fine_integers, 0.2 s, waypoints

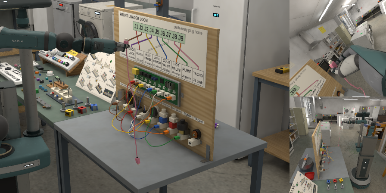R 193 516 610, -33 93 -18, 94 32 -4, 5, tips 16 33 124, 16 60 125, 7 45 62. Base. Camera 1777 -139 995, -85 40 -33, 43 90 -1
19266,51612,61041,-10939,-14741,-8525,473,1595,3276,12396,1607,6013,12507,663,4485,6225,0,0,0

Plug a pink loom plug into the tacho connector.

19284,51593,61064,-10927,-14747,-8502,0,1774,4724,11909,1840,4495,11940,660,4488,6215,-1,0,1
